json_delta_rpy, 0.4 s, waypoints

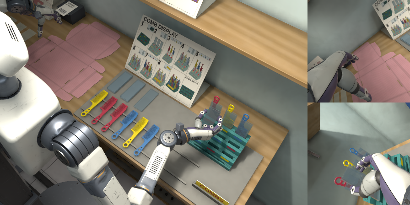R 587 -414 209, 99 14 2, 14 -98 -11, 46, tips 15 13 124, 23 74 125, 6 74 125, -10 43 56, -22 42 51. L 468 391 294, 0 0 -100, -100 0 0, 96, tips 15 12 123, 21 -106 124, 4 -106 125, -13 -107 122, -28 -104 102. Camera -146 -618 1272, 48 33 -81, 61 -79 4

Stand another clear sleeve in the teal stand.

{"right": {"position": {"x": 11.8, "y": -0.1, "z": -7.5}, "rotation": {"roll": 6.6, "pitch": 1.8, "yaw": -8.0}, "grip": 0.33, "thumb": {"thumb_x": 0.8, "thumb_y": 14.2, "thumb_z": -1.7}, "index": {"index_x": -0.7, "index_y": -7.3, "index_z": -1.1}, "middle": {"middle_x": -0.2, "middle_y": -7.2, "middle_z": -1.8}, "ring": {"ring_x": -0.1, "ring_y": 0.2, "ring_z": -0.1}, "little": {"little_x": 0.4, "little_y": 0.0, "little_z": -0.1}}, "left": {"position": {"x": 0.0, "y": 0.2, "z": 0.0}}}
